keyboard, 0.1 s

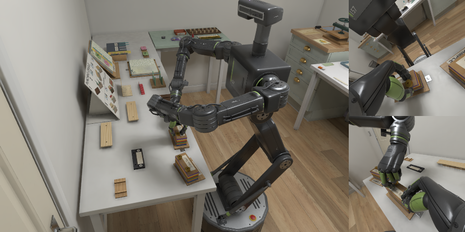R 31 847 1094, 43 70 -57, -79 -2 -62, 0, tips 16 41 124, 23 50 125, 5 45 121, -10 41 61, -21 40 55. L 23 845 996, 0 100 -1, -93 0 -36, 27, tips 15 -26 124, 24 -67 125, 6 -68 125, -10 -40 65, -22 -40 58. Base. Camera 927, 0 60 80, 100 -1 0

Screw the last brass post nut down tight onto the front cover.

L> d1 w1 q11
